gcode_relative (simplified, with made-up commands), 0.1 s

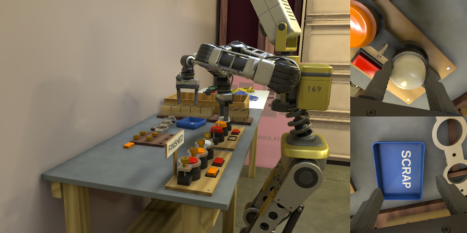R 497 -208 127, 0 0 -100, 100 -2 0, 79. L 297 -156 74, -5 -3 -100, 48 -87 0, 48. Base. Camera 65 1339 417, 30 -93 -22, -95 -31 0

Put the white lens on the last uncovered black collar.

T2 G91 G1 X-0.8 Y-0.2 Z-1.0 A0.4 B-0.3 C0.0 S45.4
